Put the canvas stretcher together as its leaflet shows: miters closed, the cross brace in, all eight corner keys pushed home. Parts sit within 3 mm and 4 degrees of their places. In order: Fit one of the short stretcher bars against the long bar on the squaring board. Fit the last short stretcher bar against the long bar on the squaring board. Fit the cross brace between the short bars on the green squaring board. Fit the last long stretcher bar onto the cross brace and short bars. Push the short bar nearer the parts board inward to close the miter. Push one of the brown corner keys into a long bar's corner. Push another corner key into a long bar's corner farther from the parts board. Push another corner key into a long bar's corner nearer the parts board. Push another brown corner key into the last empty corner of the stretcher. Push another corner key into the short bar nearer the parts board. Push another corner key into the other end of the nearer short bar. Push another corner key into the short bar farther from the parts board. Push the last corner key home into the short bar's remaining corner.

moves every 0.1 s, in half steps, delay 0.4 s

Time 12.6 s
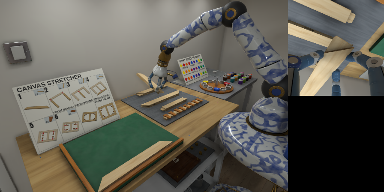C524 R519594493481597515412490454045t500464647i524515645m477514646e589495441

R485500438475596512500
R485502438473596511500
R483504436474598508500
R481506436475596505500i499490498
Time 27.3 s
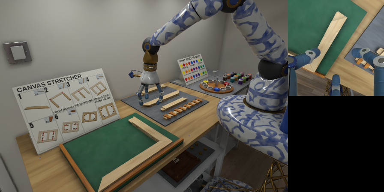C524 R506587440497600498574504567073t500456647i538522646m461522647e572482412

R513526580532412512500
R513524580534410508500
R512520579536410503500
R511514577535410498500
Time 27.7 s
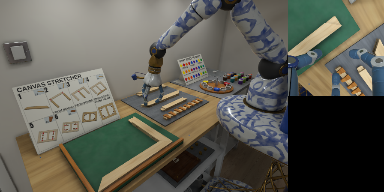C524 R507593453484599504536502593064t500459646i534520646m466520646e573480420

R509510575536410493500
R508506574537410490500
R508502569536410486500
R509500571537410483500
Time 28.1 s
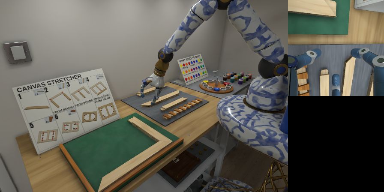C524 R509599470473595512470479593069t500458646i537521646m463521646e576479435

R509500571537410483500
R509498571535410481500
R509498571534410479500
R508498569534410479500
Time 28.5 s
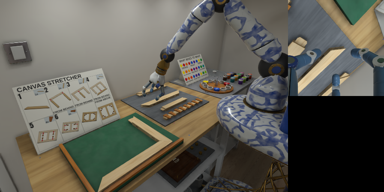C524 R511601486470594517417466544069t500458646i537521646m463521646e579482449

R510500573535408477500
R508502574532412476500
R508506577529412476500
R510508580527410475500
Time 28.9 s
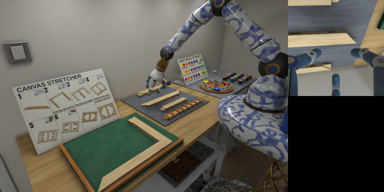C524 R513601502471594520406477473069t500458646i537521646m463521646e584486461

R510510580524414474500
R508514581521416474500
R508516584516416473500
R508518584511420473500
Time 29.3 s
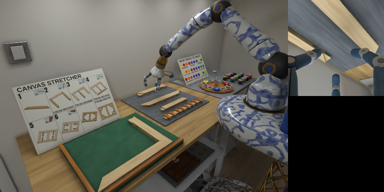C524 R515602518474594522445504416069t500458646i537521646m463521646e590493475

R508520581508424476500
R508522577507430478500
R506518556504450485500
R503512534503468491500
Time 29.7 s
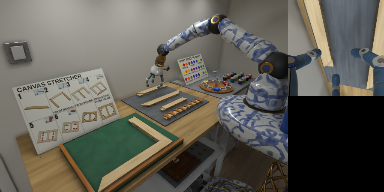C524 R518605536481596518510520403069t500458646i537521646m463521646e594509487

R501504516502484496500
hold
R498498501
hold
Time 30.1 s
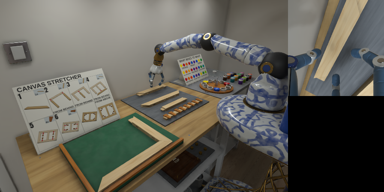C524 R520609551488599512558516421069t500458646i537521646m463521646e587529491

hold
R501512502
R501526502500502500500
R499532503
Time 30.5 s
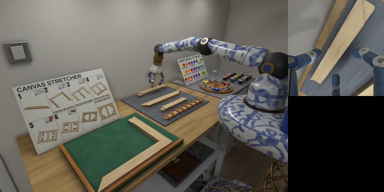C524 R520610553489599511564516425069t500458646i537521646m463521646e585534490

R499532503
R499530503
R501526502
R500518500
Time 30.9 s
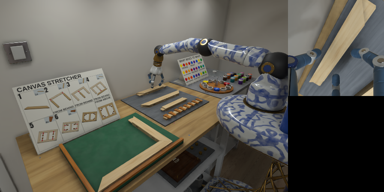C524 R520613553489599512564516425069t500458646i537521646m463521646e584535490

R502512499
R502508496499502498500
R506504494498502497500
R508502490498500497500
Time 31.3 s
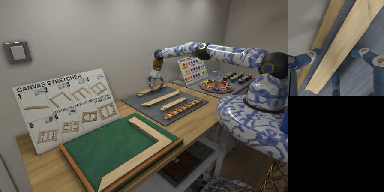C524 R520619553489599512564516425069t500458646i537521646m463521646e583540490

R509500489
R506500494
R498498501
R498500504
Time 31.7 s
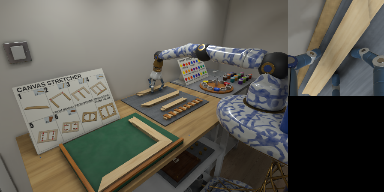C524 R521621553491599511563514424069t500458646i537521646m463521646e583541489

R500500500
R506500494496500498500
R511500488494500494500
R512502485494500494500
